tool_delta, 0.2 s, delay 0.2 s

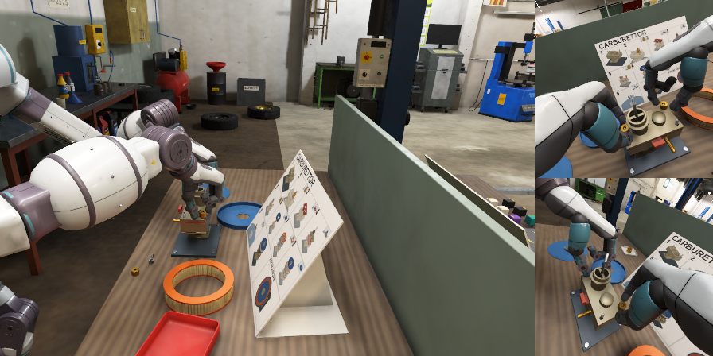R -156 445 859, -10 98 15, 73 -3 68, 10, tips 21 36 154, 23 80 155, 9 54 93. L -182 446 977, 4 95 -31, -100 4 -2, 10, tips 22 -36 153, 23 -79 154, 9 -54 93. Base. Camera 578, 1 38 93, 100 -3 0

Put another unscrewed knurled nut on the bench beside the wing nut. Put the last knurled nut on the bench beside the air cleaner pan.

R500500501500500500492t500506499i500495500m499500500 L499501500500500500494t500495500i500503500m500500501 B500500500
